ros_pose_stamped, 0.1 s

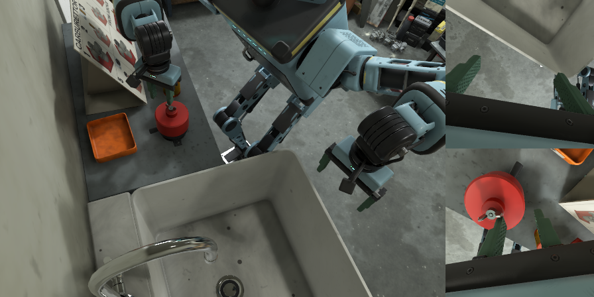R 488 -9 125, 0 0 -100, 48 -88 -1, 42. L 336 503 211, 0 0 -100, 0 -100 0, 110. Base. Camera 781 568 878, -37 -38 -85, -78 62 6
right_pose: {position: {x: 0.4880, y: -0.0091, z: 0.1254}, orientation: {x: -0.969, y: -0.245, z: 0.001, w: 0.003}}
right_gripper: {position: 0.0424}
left_pose: {position: {x: 0.3362, y: 0.5026, z: 0.2109}, orientation: {x: -1.000, y: -0.001, z: -0.001, w: 0.000}}
left_gripper: {position: 0.1100}
base: {forward: 0.0000, left: 0.0000, turn_left: 0.000}

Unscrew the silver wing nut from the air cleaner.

right_pose: {position: {x: 0.5059, y: -0.0054, z: 0.1255}, orientation: {x: -0.971, y: -0.241, z: 0.003, w: 0.002}}
left_pose: {position: {x: 0.3362, y: 0.5028, z: 0.2108}, orientation: {x: -1.000, y: -0.001, z: 0.000, w: 0.000}}
